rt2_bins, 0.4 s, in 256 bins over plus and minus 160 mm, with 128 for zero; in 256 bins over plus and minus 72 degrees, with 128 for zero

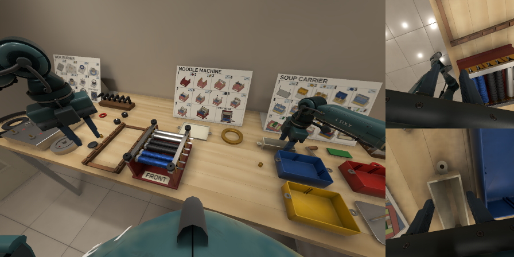R 509 -425 39, 0 0 -100, -96 27 0, 59. L 375 308 224, 0 0 -100, 68 -73 0, 36. Base. Head 0 42. Camera 113 0 494, 74 0 -67, 0 -100 0

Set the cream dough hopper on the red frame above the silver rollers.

0 128 128 128 128 128 128 224 128 128 128 128 128 128 171 128 128 128 128 128
